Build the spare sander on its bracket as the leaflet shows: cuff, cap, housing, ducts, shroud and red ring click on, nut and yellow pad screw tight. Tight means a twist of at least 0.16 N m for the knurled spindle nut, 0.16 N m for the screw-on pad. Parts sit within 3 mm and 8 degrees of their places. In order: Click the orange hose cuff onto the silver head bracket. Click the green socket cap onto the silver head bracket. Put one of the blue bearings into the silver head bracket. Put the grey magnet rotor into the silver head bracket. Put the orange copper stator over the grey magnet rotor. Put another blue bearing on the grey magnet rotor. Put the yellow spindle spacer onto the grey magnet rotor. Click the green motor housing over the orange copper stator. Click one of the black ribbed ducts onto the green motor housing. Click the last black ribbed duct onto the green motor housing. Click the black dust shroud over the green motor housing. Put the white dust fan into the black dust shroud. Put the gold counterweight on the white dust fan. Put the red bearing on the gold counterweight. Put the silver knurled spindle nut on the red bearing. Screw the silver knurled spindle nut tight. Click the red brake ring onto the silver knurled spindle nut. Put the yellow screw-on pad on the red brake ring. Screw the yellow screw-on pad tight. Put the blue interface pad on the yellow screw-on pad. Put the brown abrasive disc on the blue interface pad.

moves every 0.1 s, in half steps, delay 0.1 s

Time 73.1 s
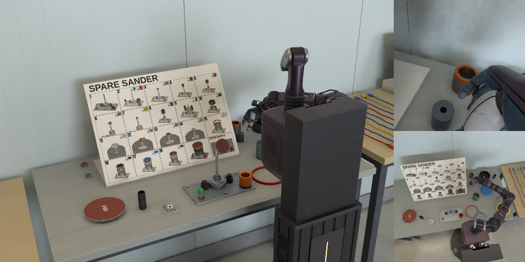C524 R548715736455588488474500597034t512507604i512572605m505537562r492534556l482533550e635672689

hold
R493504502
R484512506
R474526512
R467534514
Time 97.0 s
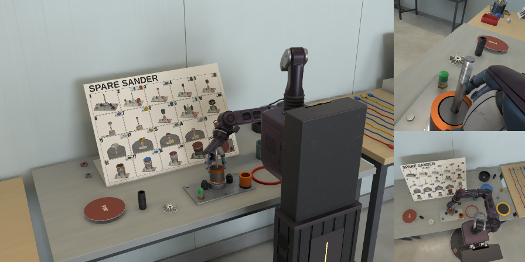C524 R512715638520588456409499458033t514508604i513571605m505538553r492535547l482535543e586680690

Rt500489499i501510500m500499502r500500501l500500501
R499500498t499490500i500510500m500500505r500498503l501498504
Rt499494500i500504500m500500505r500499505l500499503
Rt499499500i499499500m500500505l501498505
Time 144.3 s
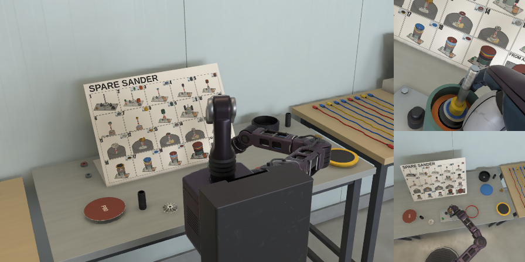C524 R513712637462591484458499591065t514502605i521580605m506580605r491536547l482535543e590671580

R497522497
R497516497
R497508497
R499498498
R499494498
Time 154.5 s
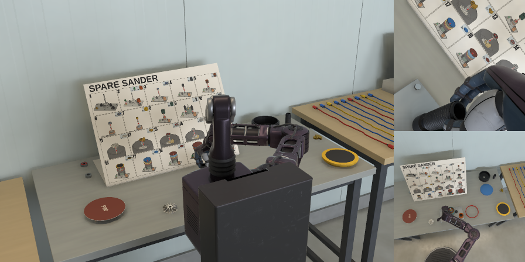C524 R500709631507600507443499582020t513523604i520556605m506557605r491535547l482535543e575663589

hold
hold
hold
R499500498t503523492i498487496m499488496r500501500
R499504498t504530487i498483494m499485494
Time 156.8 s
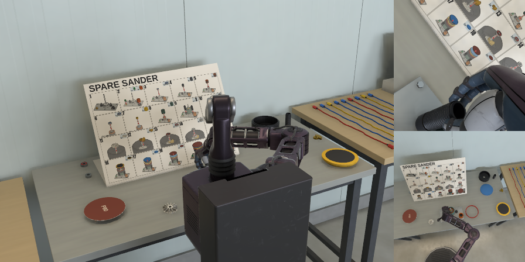C524 R500712631507600506443499582019t513524604i522555605m506557605r491536547l482535543e575665589

Rt502517495i498491498m499491497
Rt499500500i500499500m500499500
Rt500498500i500502500m500502500
Rt500496500i500504500m500504500
Rt500490499i500510499m500510499r500500501l500500501
Rt500489499i499510499m500511499r500497503l501498502
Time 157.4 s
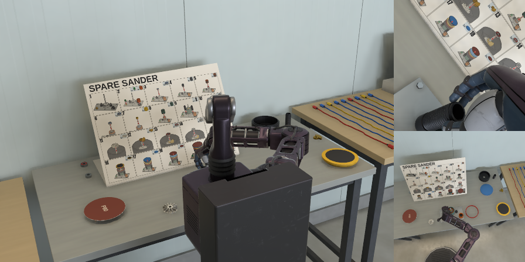C524 R499711631507600507443498582026t513520605i522558606m506560606r491536547l482535543e575665589

Rt500493500i499507500m499507500r500498505l501498504
Ri498502500m499500500r500499503l500499503
Rr500500502l500500502
Rt500501500r500500502l500501503
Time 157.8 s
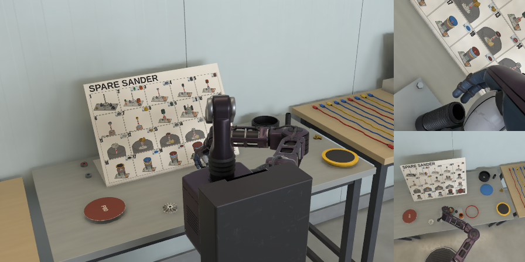C524 R499711631507600507443499582043t513512604i521567605m505569605r491534551l482533546e575665589

R500484500
R502456501500502500500r500500502e502474501
R510428509499508502500r500500502l500500501
R521412520499516504500
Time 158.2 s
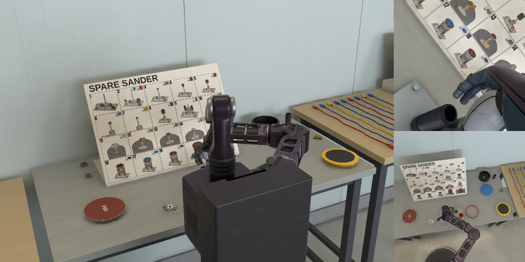C524 R500706632507600507443499582041t513512604i520566605m505566605r491534553l482534549e575663589

R532408534498522506500r500500502
R535416539498526506500e508452494
R538432542498528506500e504440493
R540454544498530506500e504454493
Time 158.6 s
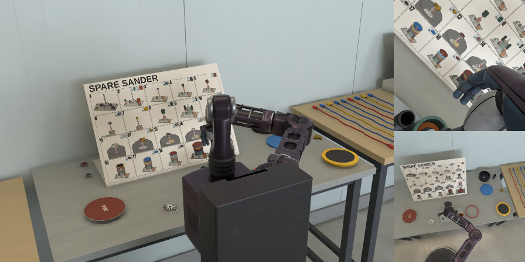C524 R506689639504600504457498590041t513513604i520566605m505566605r491534555l482534549e576655589

R539474540498528506500
R529488531499522504500
R516494517499512502500
R505498505500506500500
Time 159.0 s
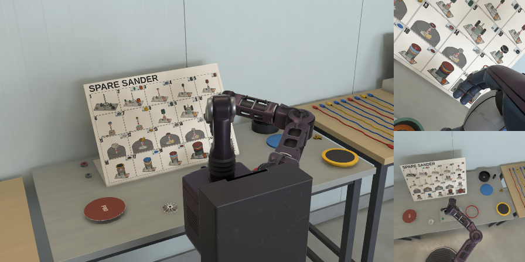C524 R513684646501600502473498596041t513513604i520566605m505566605r491534556l482534549e577649588

R500498500500502500500
hold
hold
hold
B502496500
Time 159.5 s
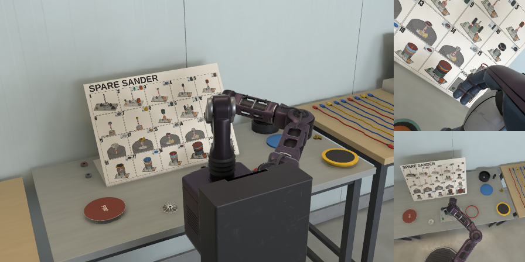C524 R513684647500600502474498597041t513513604i520566605m505566605r491534556l482534549e577649588

B505490500
B510483500
B514475500
B517468500
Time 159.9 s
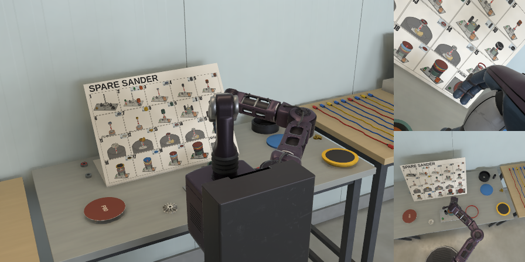C524 R517683651501600502474498597041t513513604i520566605m505566605r491534556l482534549e579649591

B521462500
R501500498 B524456499
B527450499
B529446500
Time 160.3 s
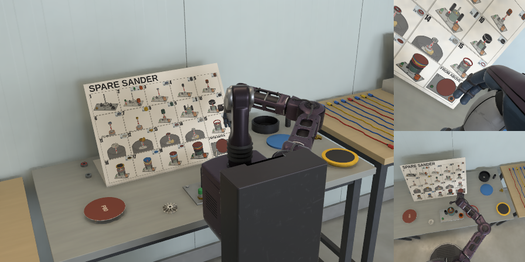C524 R528684666501600502474498597041t513513604i520566605m505566605r491534556l482534549e589649605

B532442500
B533440500
B535437500
B535436500
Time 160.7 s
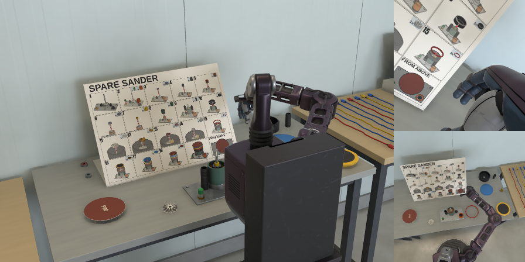C524 R544684688500600502474498597041t513513604i520566605m505566605r491534556l482534549e605649626

B536435499
B536433499
B535434499
B534436500
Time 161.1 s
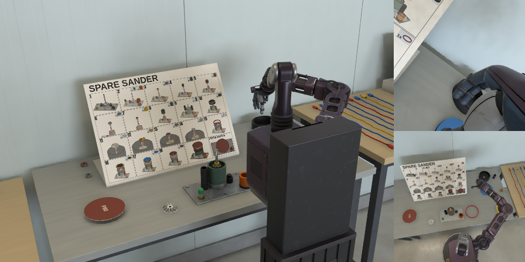C524 R563684713501600502475498597041t513513604i520566605m505566605r491534556l482534549e623649651

B533440500
B531444500
B529448500
B527452500
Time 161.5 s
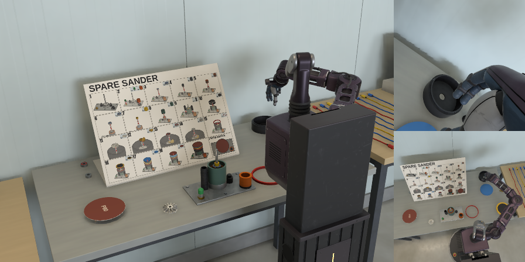C524 R579684736500600502475498597041t513513604i520566605m505566605r491534556l482534549e640649674

B524457500
B519464499
B516470499
B512477500
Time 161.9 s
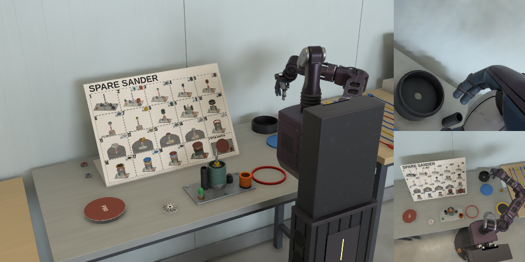C524 R591684752500600502475498597041t513513604i520566605m505566605r491534556l482534549e653649691

B509485500
B504492500
hold
hold
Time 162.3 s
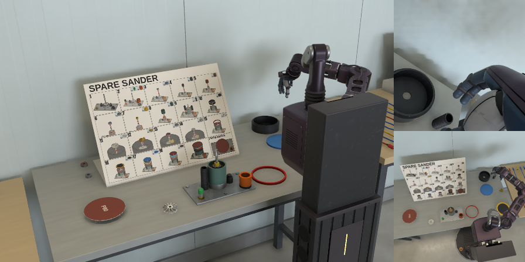C524 R595684757500600502475498597041t513513604i520566605m505566605r491534556l482534549e658649697

hold
hold
R502502501
R509512507499506502500
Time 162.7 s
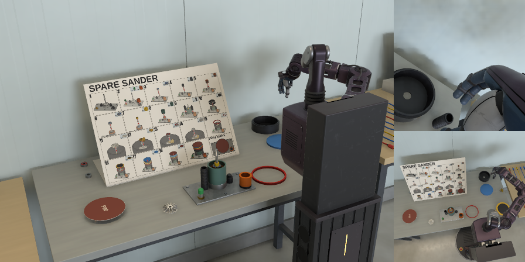C524 R595684756501600502475498597041t513513604i520566605m505566605r491534556l482534549e658649697

R517526515499512502500
R531552531499522504500
R546572546498530506500
R552586552498536508500
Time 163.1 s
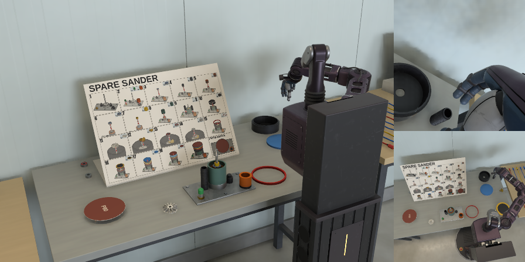C524 R599691761499600501485499599041t513513604i520566605m505566605r491534556l482534549e658651697

R553582550498536508500
R539564538498528506500
R527542524501518504500
R511520511501510502500
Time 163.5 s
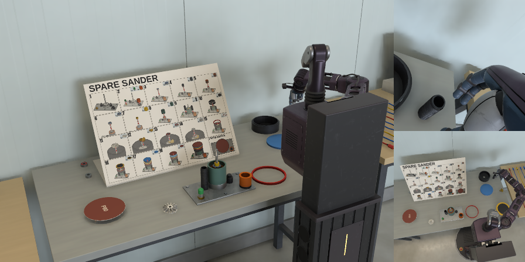C524 R608706770494600500507501600041t513513604i520566605m505566605r491534556l482534549e658659698

hold
hold
hold
R493502502
R487510511
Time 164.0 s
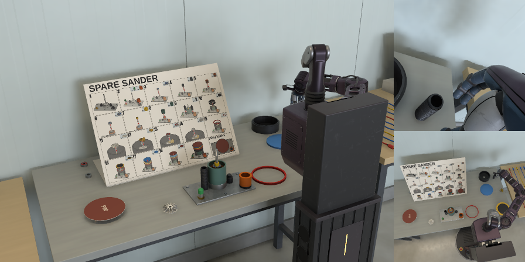C524 R609708771493600500510500600041t513513604i520566605m505566605r491534556l482534549e657660698

R478522521e467504514
R474532526
R478536519
R489538509
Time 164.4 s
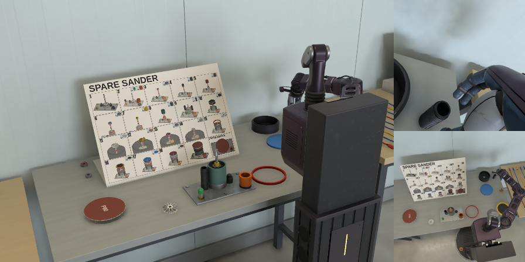C524 R606712775493600500510500600041t513513604i520566605m505566605r491534556l482534549e651661700

R496530501
R499520498
R499508498
hold
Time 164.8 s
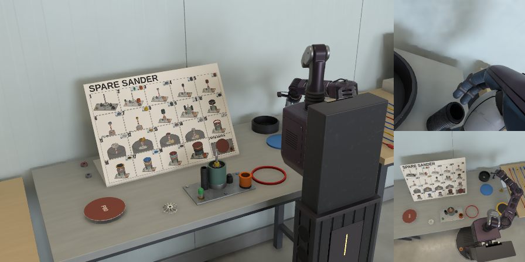C524 R604718777493600500510500600041t513513604i520566605m505566605r491534556l482534549e648664701

hold
hold
Rt500505500i500495500m500495500l501499501
hold
Ri500495500m500495500
